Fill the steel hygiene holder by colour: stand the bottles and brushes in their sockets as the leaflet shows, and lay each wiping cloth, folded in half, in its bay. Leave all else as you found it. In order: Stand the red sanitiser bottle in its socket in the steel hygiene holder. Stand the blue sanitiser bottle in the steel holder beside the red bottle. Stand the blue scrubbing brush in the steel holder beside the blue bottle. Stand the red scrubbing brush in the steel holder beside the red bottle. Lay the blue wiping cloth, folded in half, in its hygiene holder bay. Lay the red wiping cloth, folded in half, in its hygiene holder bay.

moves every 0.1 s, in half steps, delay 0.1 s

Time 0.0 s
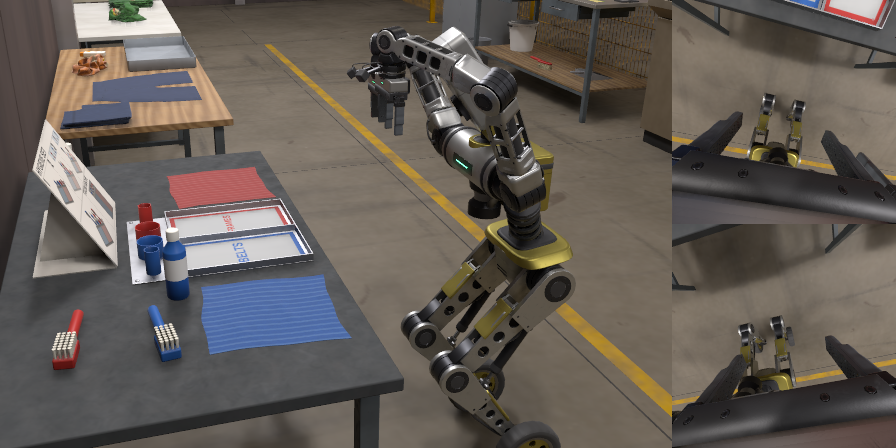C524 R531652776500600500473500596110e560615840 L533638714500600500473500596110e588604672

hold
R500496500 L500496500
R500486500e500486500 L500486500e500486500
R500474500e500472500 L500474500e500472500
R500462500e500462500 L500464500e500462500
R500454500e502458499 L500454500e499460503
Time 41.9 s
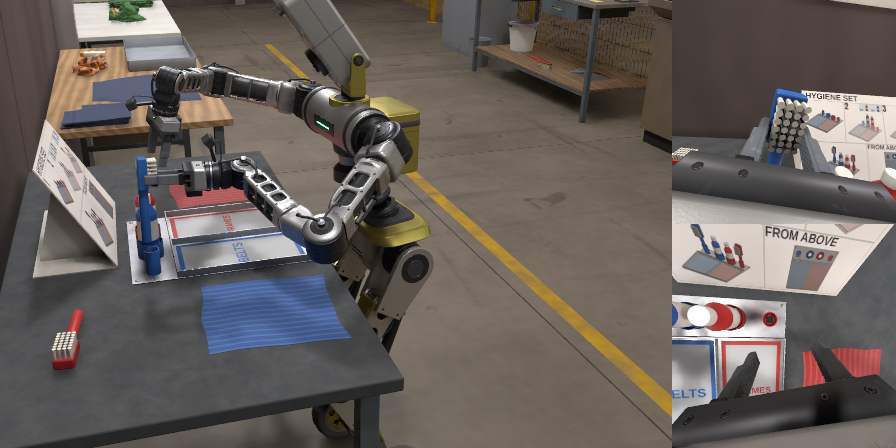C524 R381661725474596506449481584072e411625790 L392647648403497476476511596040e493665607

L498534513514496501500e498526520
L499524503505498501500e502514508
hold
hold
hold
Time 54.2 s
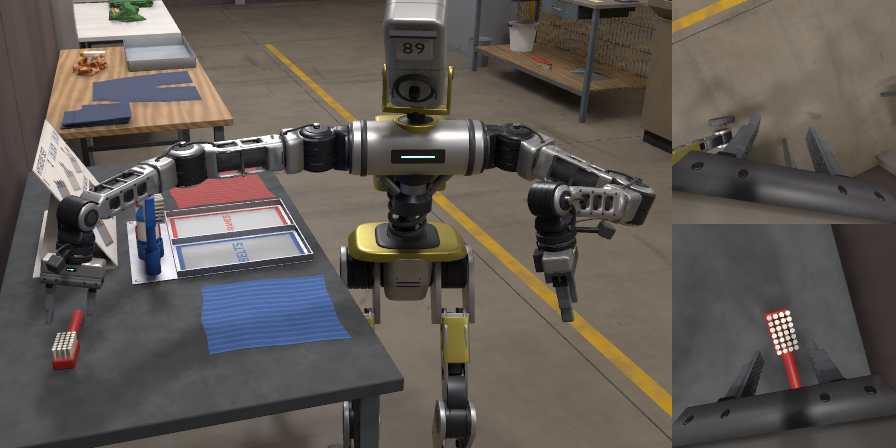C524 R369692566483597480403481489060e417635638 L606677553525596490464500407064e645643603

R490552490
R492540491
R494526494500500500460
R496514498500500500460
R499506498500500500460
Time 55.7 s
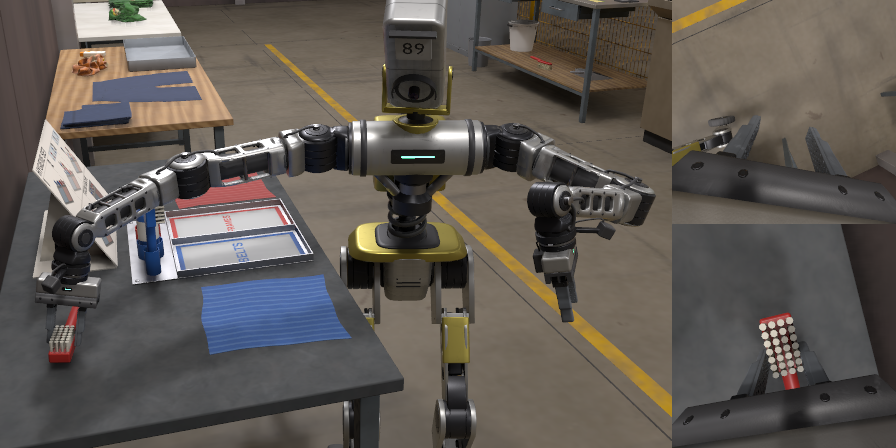C524 R367698564483596480403481488040e419639632 L605677552525596490464500407064e645643603

R539424491481502499500
R558438485472502500500
R571446482465504500500
R586446478455506498500
R601444474450506497500
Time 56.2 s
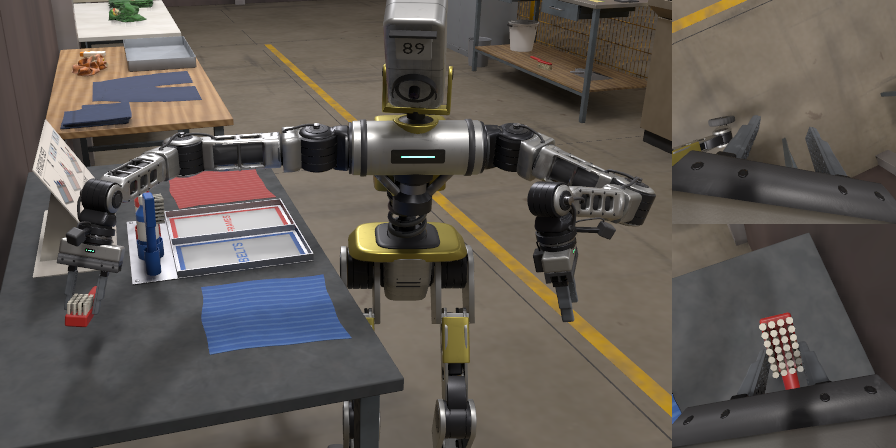C524 R381679560481588457403478497040e414634650 L606677552525596490464500407064e645643603

R609438473446504499500
R612436474444504500500e501502562 Le501500502
R615436475443506498500e501506546
R615434475443506498500e502504527
R611436477446504499500e501506506 Le501502502
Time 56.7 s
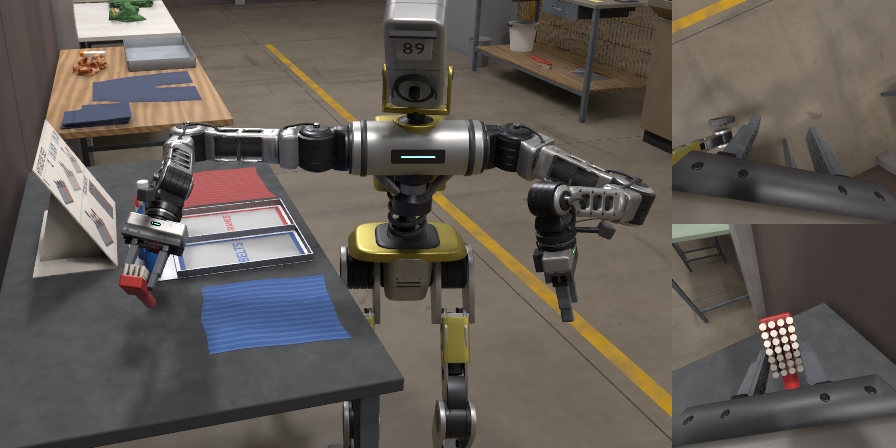C524 R411662554478556420403481514040e414633668 L606677553525596490464500407064e645643603

R610436478446504499500
R611432480443504498500
R609430481443506498500
R606432483446506499500
R598438485450504501500
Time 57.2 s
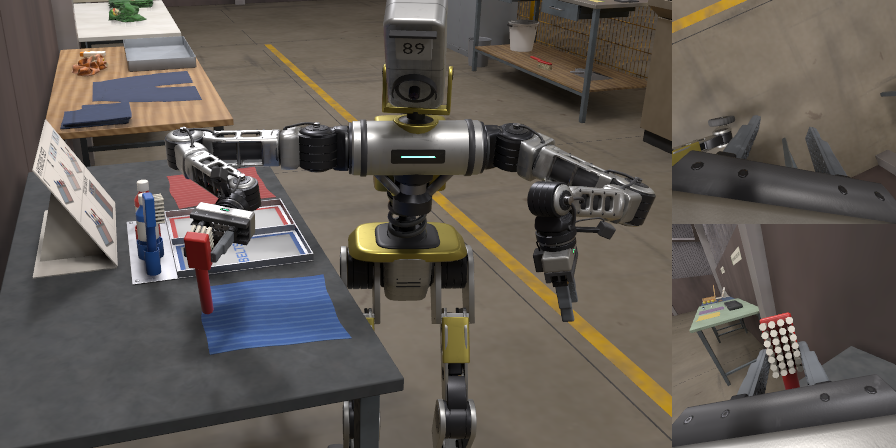C524 R444642548473504404404493527040e414634656 L606677553525596490464500407064e645644603

R573450490461504500500
R548466495474502499500
R527482498486502499500
hold
hold
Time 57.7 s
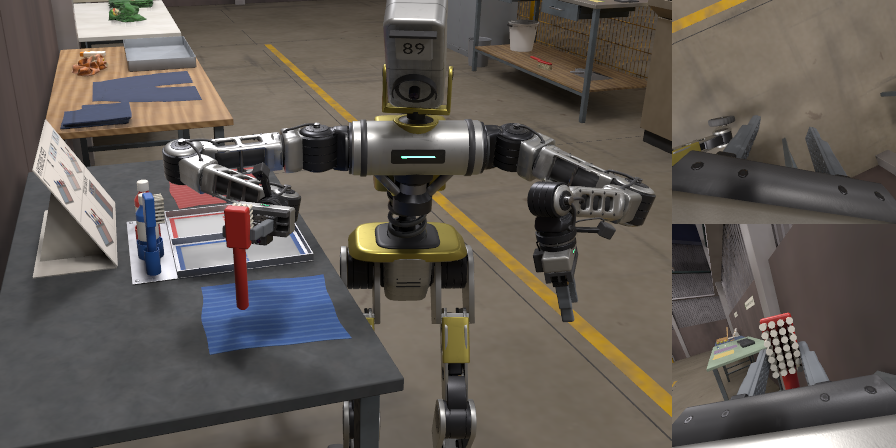C524 R457634546471483406404500530040e416635642 L606677553525596490464500407064e645644603

hold
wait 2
B498500498
B491500494
B482500487
B472501479
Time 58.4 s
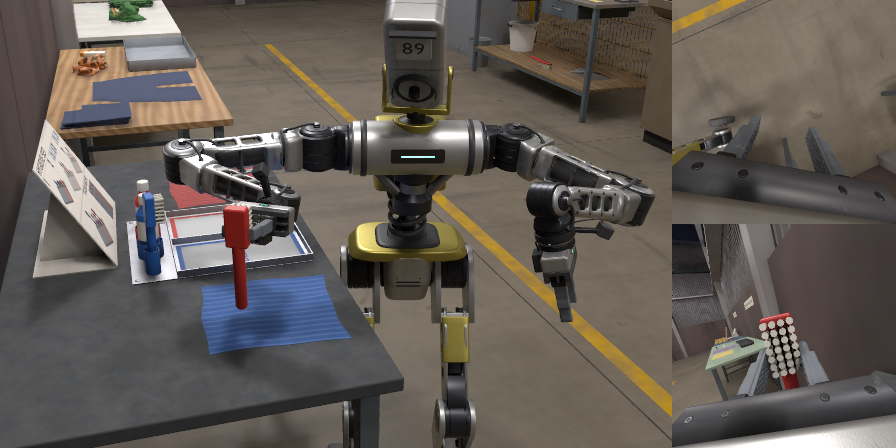C524 R456634548470484406405500531040e416635644 L605677553525596490463500407064e644644604

R498498504 L498498501 B463501472
B454501466
B447502460
L499498503 B442502456
R501498502 B438503453
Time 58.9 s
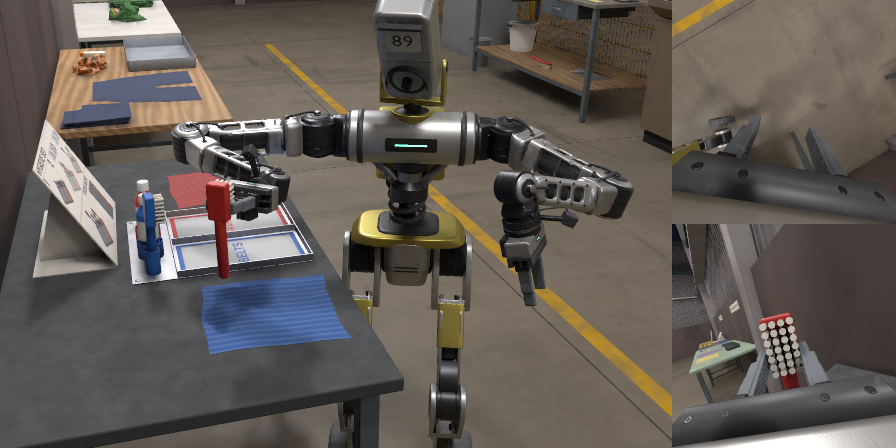C524 R443634581459484410409500541040e414635681 L591677569524596487453500412064e636644614

B436503451
B434503450
L500500500 B434503450
B436503451
B439503453
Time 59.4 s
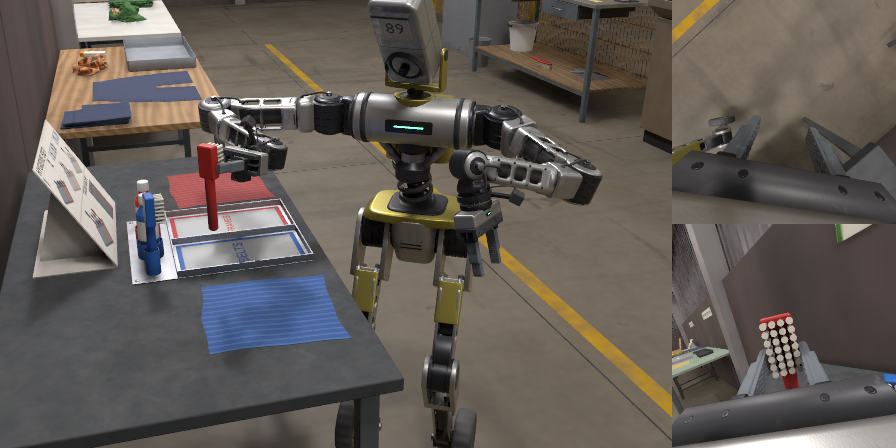C524 R430634638443484419418500558040e421635742 L574677598521596483437500422064e627644633

B443503457
B449502462
B457501467
B465501473
L501502497 B474501480
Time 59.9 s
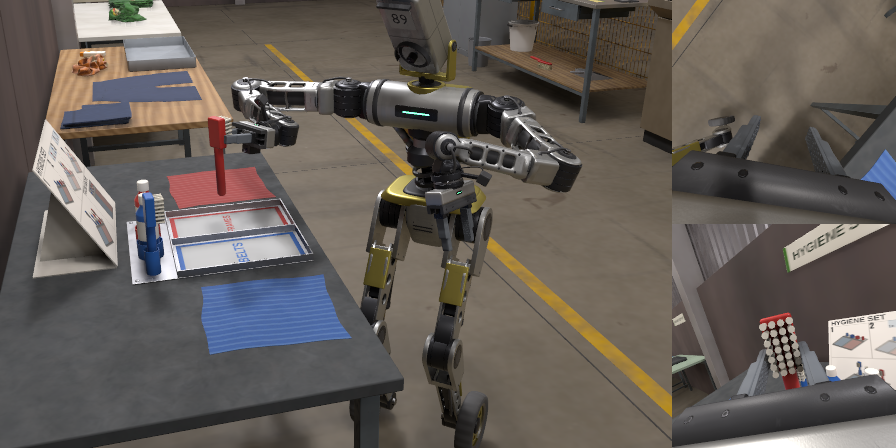C524 R429634687431483429428500570040e436635790 L564676624518596479426500433064e622644651

R501500497 B484500487
R501500495 L502502499 B494500494
R500502496 B504500492
B516499481
B528499466
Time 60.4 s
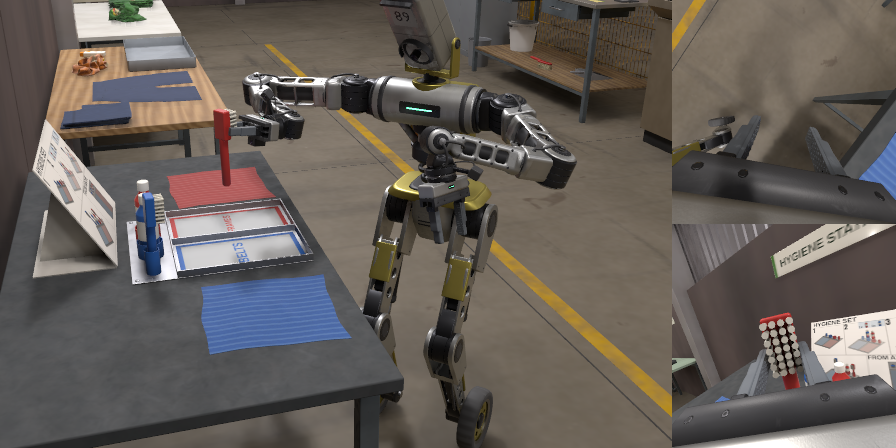C524 R428634700427483434433500574040e441635803 L560677630517596478422499438064e617644651

R495504499 L495502499 B539498452
R497502499 L496502498 B547498442
R497500502 B553497435
L497500499 B556496431
R498500501 B557496430
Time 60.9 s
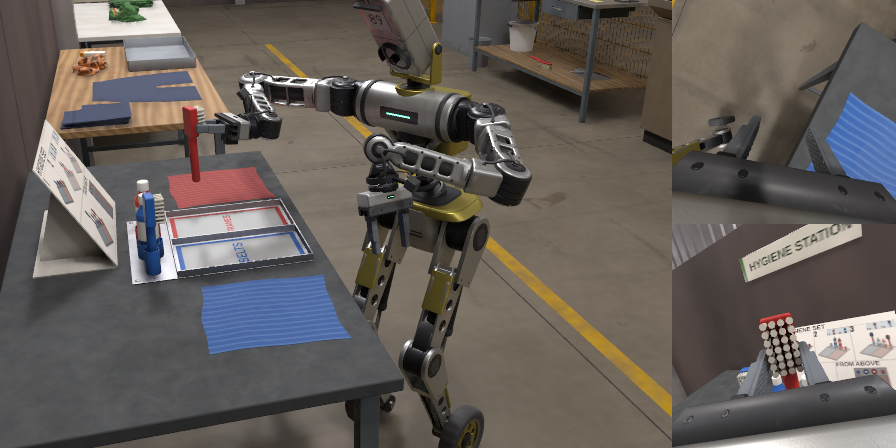C524 R406634709416484448447500585040e438635808 L523677616512596476412500453064e585644628

B555497432
B549497438
B542497448
B532498460
R502498499 L503498501 B521499473
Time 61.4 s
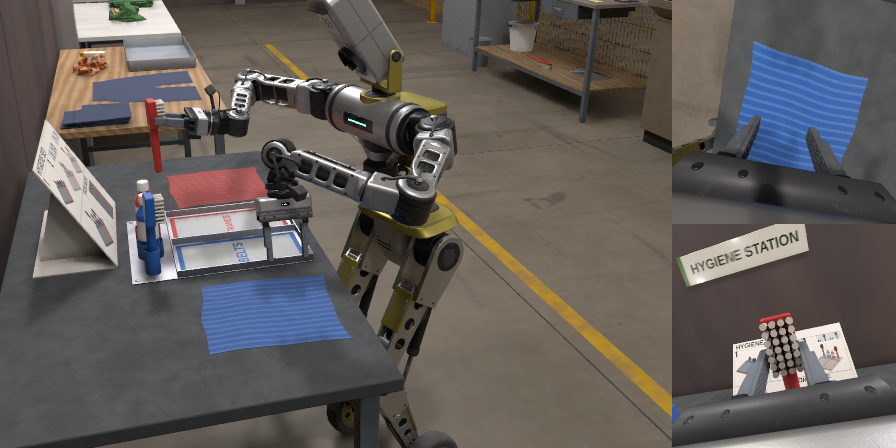C524 R379634727406484470469500595040e435635816 L469677608507596474403500476064e533644605

R503498498 B509500488
R503498498 L506498499
hold
hold
hold
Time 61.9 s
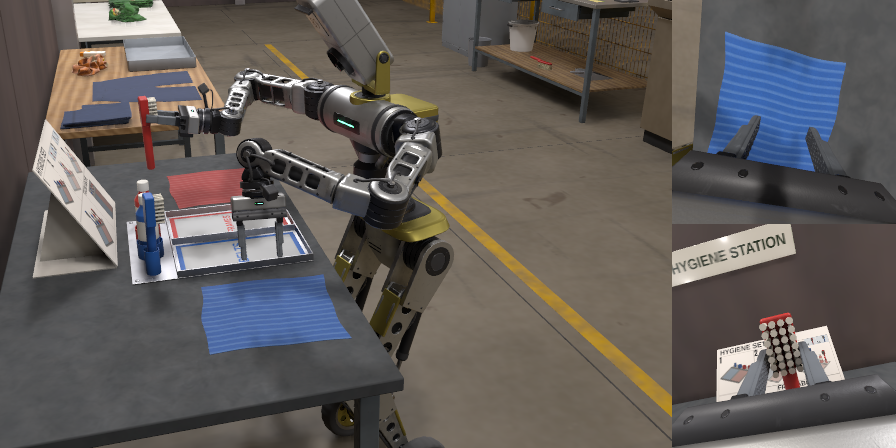C524 R375634732405484475474500597040e434635817 L460677609505596473402500481064e523644602

hold
hold
R498510489
R495520475
R493534460501498502500
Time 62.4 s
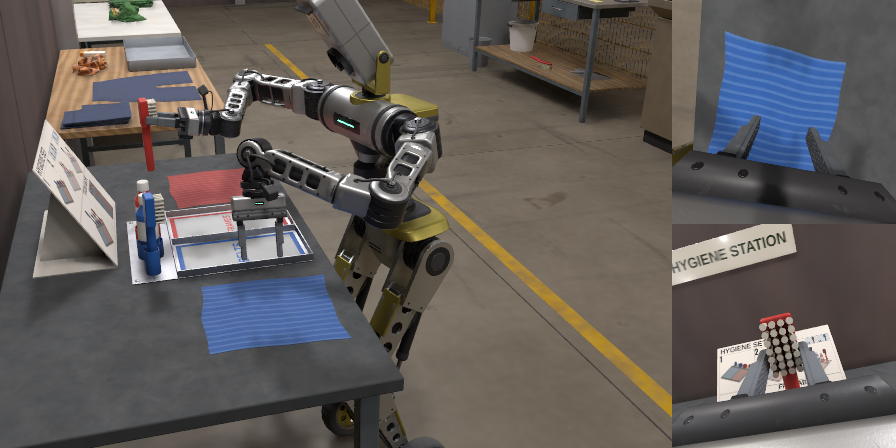C524 R375636730405484475474500597040e433635816 L460677609505596473402500481064e523644602

R491544449
R491548452498498501500
R493548460
R498542476
R498532489
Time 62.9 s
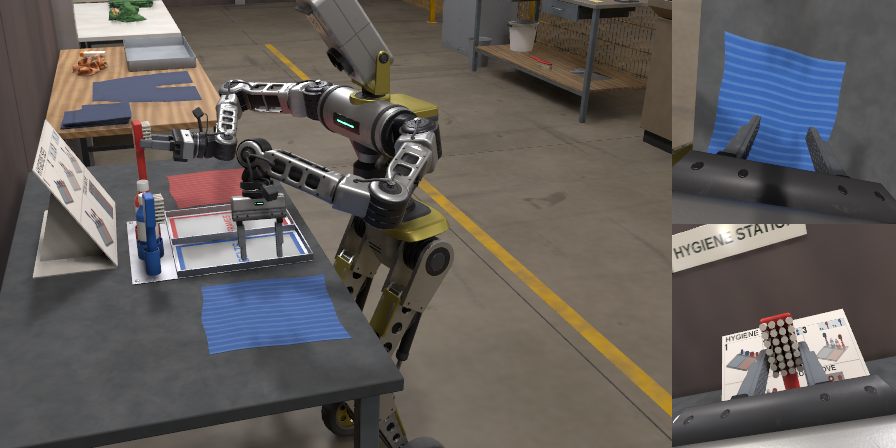C524 R372649718405482473473500596040e424641802 L459677609505596473402500481064e523644602

R498518497
hold
hold
hold
hold
R500516500
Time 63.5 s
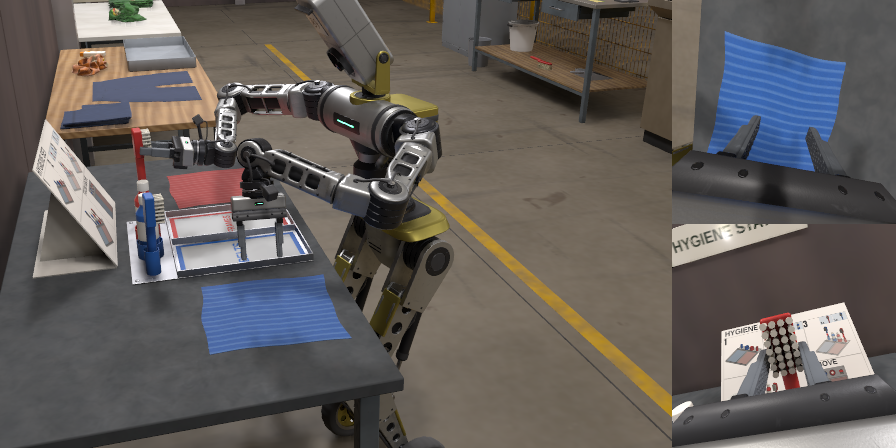C524 R372651717405483473473500596040e424642802 L459677609505596473402500481064e523644602

R497532499e496504493
R497546499
R500552500
R500556500
R500548500
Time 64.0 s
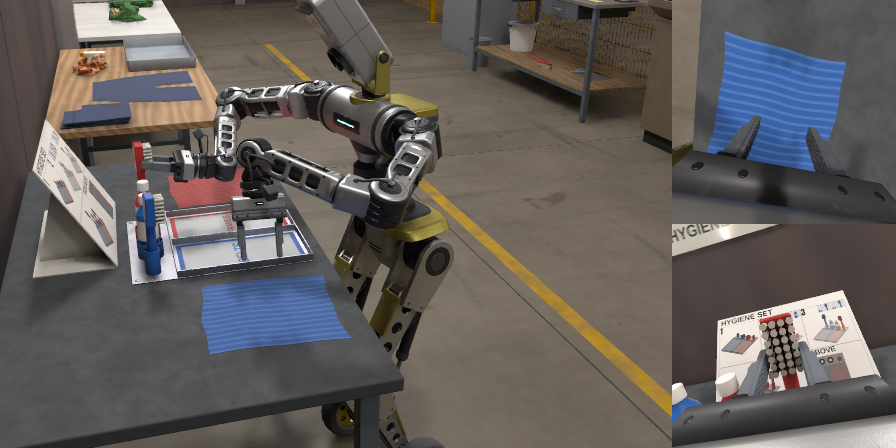C524 R372662717405483473473500596040e423645800 L459677609505596473402500481064e523644602

R500538500
R500526500
R500512500
R501504502
hold
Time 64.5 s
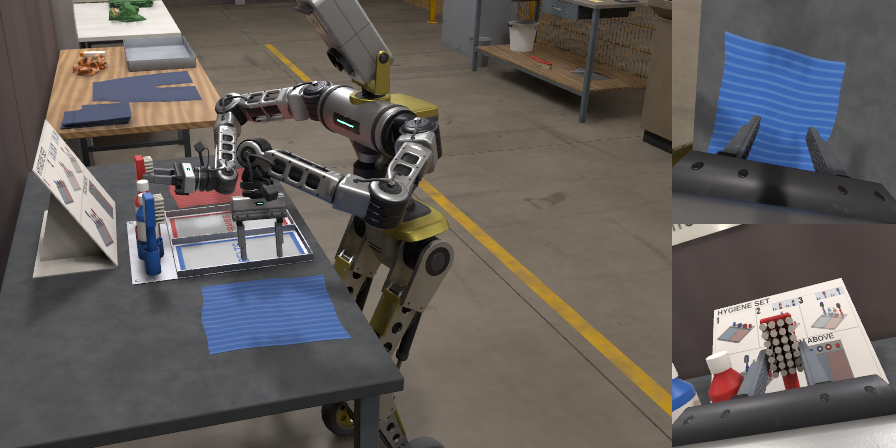C524 R372669717405483473473500596040e423649797 L459677609505596473402500481064e523644602

R500500500
R500500500500500500524 L501500497
L506506483e515492494
R503500501 L511516463497500499479e528482488
R516502504e499496503 L519526438495500499500e537476488
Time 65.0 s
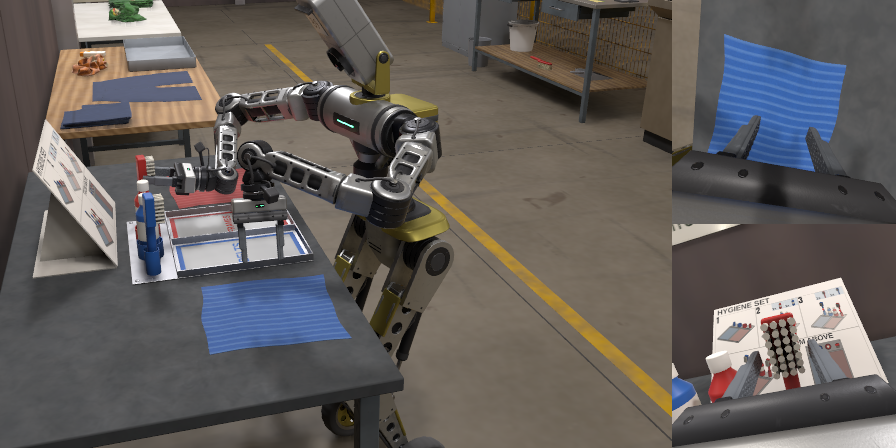C524 R372670717405483473473500596064e423649798 L460678606505596473402500481064e524643602

R536504509e503498505 L526532418495498499500e545486486
R559506514e507506512 L529536407495498499500e545500490
R580512514503498498479e508510514 L527538410493500500500
R588512493512490493500e504508502 L523528431
R588512460522482487500e496506489 L515518454496500500500
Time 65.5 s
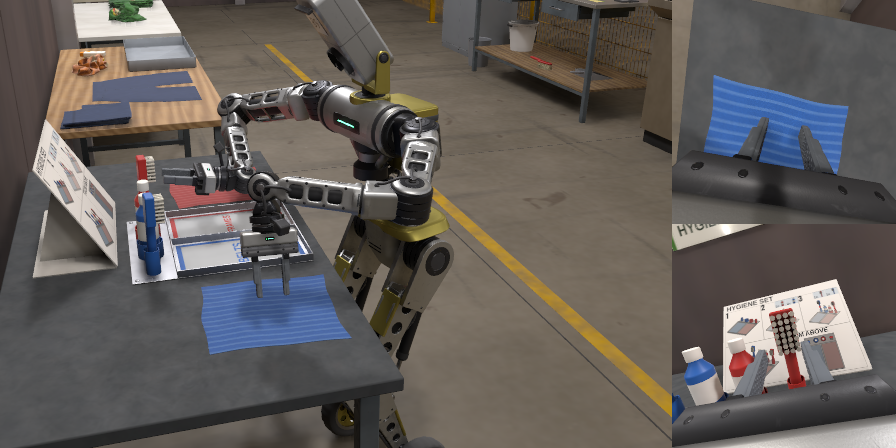C524 R387672720405485471471499596043e424650800 L467687584507594468402500480043e535641599

R579510429531474482500e485498470 L508508477
R568510407538468478500e477490456
R565510397541464476500e472482444
R566512399542464473500e473478430 L500500500
R567512401542466473500e472470419
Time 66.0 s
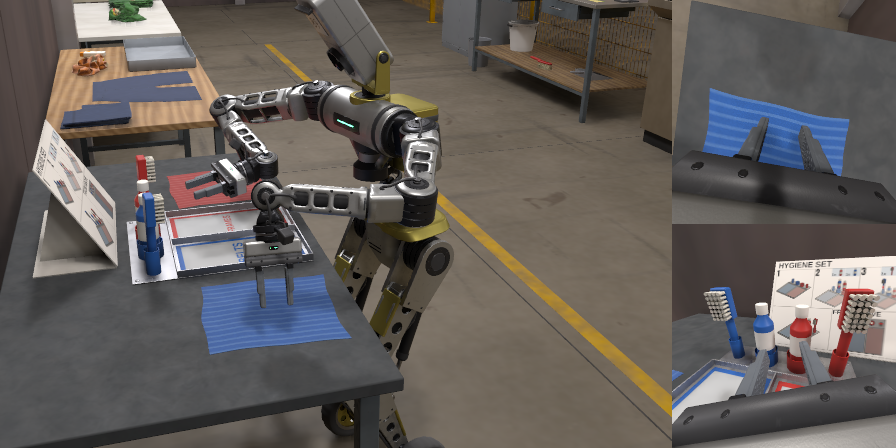C524 R408675698417517446444477579043e420648790 L469689579507594466402500480043e537641598

R568512402542464473500e476462415
R567510405542464473500e482458413
R570510409542466473500e490456404
R571512410543466475500e497454403
R571512410542464473500e505458402
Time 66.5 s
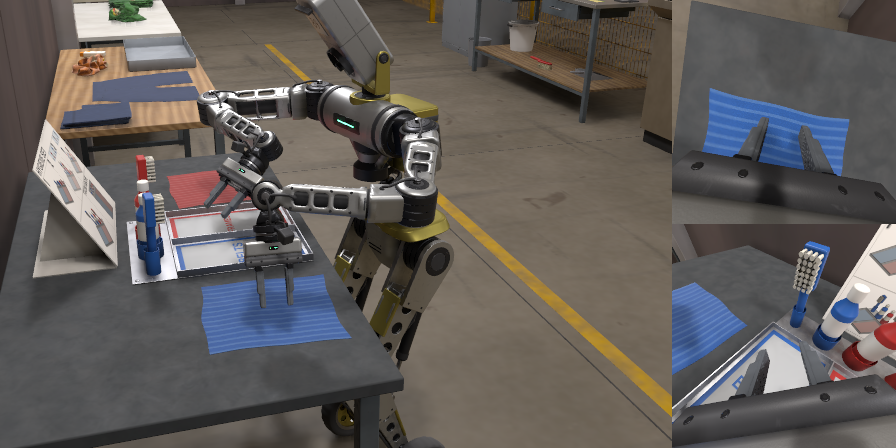C524 R427677671446558439416469544043e414638766 L469689579507594466402500480043e537641598

R570512413542466473500e516464400 Le500500500
R571512415542466473500
R569516416542466473500
R568522421540466474500
R562530432537468476500
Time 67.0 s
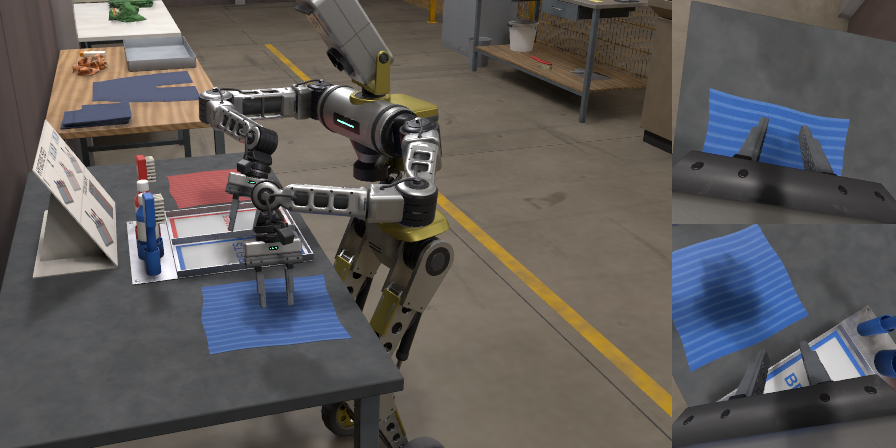C524 R448682645486591461401485499043e423630731 L469689579507594466402500480043e537641598

R552534442534472478500
R538530457525478483500
R523524473515484489500
R511512487507492496500
hold
